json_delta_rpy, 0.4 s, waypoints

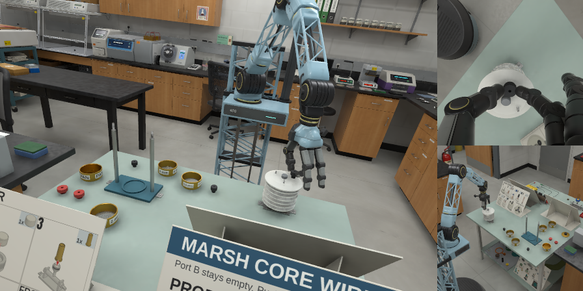R 657 271 170, 1 0 -100, 78 62 0, 18, tips 0 -22 175, 30 99 175, 0 19 177, -30 95 176. Base. Camera 1526 151 619, -89 -17 -43, -24 96 11

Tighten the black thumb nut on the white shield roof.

{"arm": {"position": {"x": 0.0, "y": 0.3, "z": -0.2}, "grip": 0.17, "thumb": {"thumb_x": 0.0, "thumb_y": -4.3, "thumb_z": 0.5}, "index": {"index_x": 0.0, "index_y": 2.0, "index_z": -1.0}, "middle": {"middle_x": 0.0, "middle_y": 4.0, "middle_z": 0.3}, "ring": {"ring_x": 0.0, "ring_y": 2.0, "ring_z": -1.0}}, "base": {"forward": -0.1, "left": 0.1, "turn_left": 0.0}}
